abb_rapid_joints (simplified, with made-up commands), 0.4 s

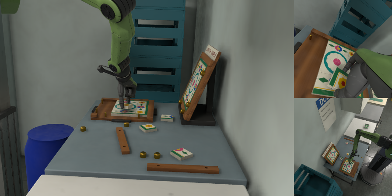R joints -51 63 104 -21 73, 259 -442 900, -2 1 -100, 98 -21 -2, 30, tips 14 16 124, 14 77 125, 6 46 63, -10 43 56. Torso joints 883. Base. Camera -962 -691 1283, 95 12 -27, 13 -99 3
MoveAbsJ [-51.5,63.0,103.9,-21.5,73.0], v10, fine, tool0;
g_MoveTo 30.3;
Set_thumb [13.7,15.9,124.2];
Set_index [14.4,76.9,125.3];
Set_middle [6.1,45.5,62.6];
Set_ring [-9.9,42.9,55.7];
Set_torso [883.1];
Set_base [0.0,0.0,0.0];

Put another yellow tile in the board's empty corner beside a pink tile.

MoveAbsJ [-51.6,63.1,103.9,-21.0,72.7], v300, fine, tool0;
g_MoveTo 14.9;
Set_thumb [15.0,37.8,119.5];
Set_index [17.2,54.1,120.4];
Set_middle [6.2,44.7,63.2];
Set_ring [-9.8,42.1,56.4];
Set_base [0.0,0.0,11.9];
